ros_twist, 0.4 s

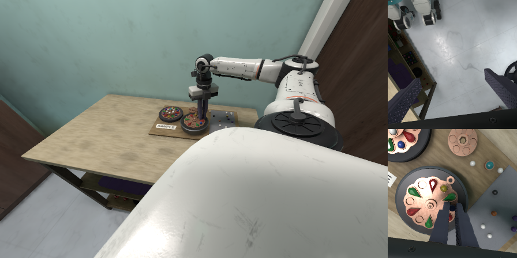R 337 -570 65, 0 0 -100, -64 -77 0, 12. L 417 308 455, 0 0 -100, 0 100 0, 128. Base. Head -61 43. Camera 110 -72 481, 36 -64 -68, -87 -49 0

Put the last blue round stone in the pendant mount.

right_twist: {linear: {x: 0.000, y: 0.000, z: -0.001}, angular: {x: 0.00, y: 0.00, z: 0.00}}
right_gripper: {position: 0.027}
left_twist: {linear: {x: 0.000, y: 0.000, z: 0.000}, angular: {x: 0.00, y: 0.00, z: 0.00}}
left_gripper: {position: 0.128}
cmd_vel: {linear: {x: 0.000, y: 0.000}, angular: {z: 0.000}}
head: {pan: 0.00, tilt: 0.00}
